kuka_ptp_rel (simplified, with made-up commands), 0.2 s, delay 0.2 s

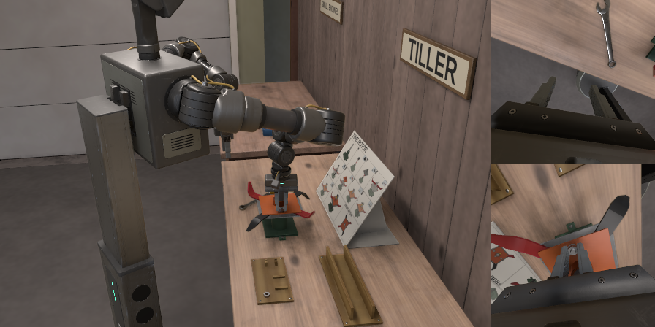R joints 73 20 -108 104 -71 -21 120, 419 -141 944, 0 0 -100, -80 60 0, 16. L joints 89 37 -117 114 -65 -11 -36, 440 260 1018, 0 0 -100, -35 -93 0, 64. Torso joints 937. Base. Camera -484 -1333 1808, 49 77 -42, 83 -55 -4

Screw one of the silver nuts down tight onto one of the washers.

R: PTP_REL {A1 -0.43, A2 0.13, A3 0.59, A4 -0.12, A5 -0.38, A6 -0.18, A7 11.97}
R: GRIP(26.2)
L: PTP_REL {A1 -0.05, A2 -0.02, A3 -0.01, A4 -0.05, A5 0.03, A6 -0.03, A7 -0.03}
